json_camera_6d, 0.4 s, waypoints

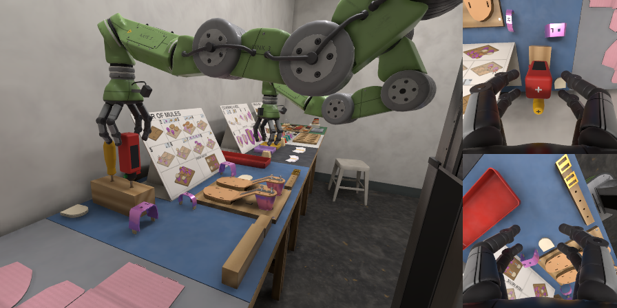R 148 -58 986, -4 97 26, 51 24 -82, 62, tips 18 -39 147, 18 39 147, -18 39 147, -18 -39 146. L -280 -45 634, -3 97 26, -47 21 -86, 68, tips 19 42 147, 18 -42 147, -18 -42 146, -18 42 147. Base. Camera 347, 4 -97 -26
{"right": {"position": [0.148, -0.058, 0.986], "rotation": [0.858, -0.096, 0.505, 0.512, 0.241, -0.825], "gripper": 0.062, "thumb": [0.018, -0.039, 0.147], "index": [0.018, 0.039, 0.147], "middle": [-0.018, 0.039, 0.147], "ring": [-0.018, -0.039, 0.146]}, "left": {"position": [-0.280, -0.045, 0.634], "rotation": [0.884, 0.150, -0.444, -0.467, 0.211, -0.859], "gripper": 0.068, "thumb": [0.019, 0.042, 0.147], "index": [0.018, -0.042, 0.147], "middle": [-0.018, -0.042, 0.146], "ring": [-0.018, 0.042, 0.147]}, "base": [0.000, 0.000, 0.000]}

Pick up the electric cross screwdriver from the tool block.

{"right": {"position": [0.147, -0.058, 0.986], "rotation": [0.858, -0.097, 0.504, 0.512, 0.240, -0.825], "gripper": 0.062, "thumb": [0.018, -0.039, 0.147], "index": [0.018, 0.039, 0.147], "middle": [-0.018, 0.039, 0.147], "ring": [-0.018, -0.040, 0.146]}, "left": {"position": [-0.283, 0.031, 0.654], "rotation": [0.881, 0.151, -0.448, -0.471, 0.210, -0.856], "gripper": 0.068, "thumb": [0.019, 0.042, 0.147], "index": [0.018, -0.042, 0.147], "middle": [-0.018, -0.042, 0.147], "ring": [-0.018, 0.042, 0.147]}, "base": [0.000, 0.000, 0.000]}
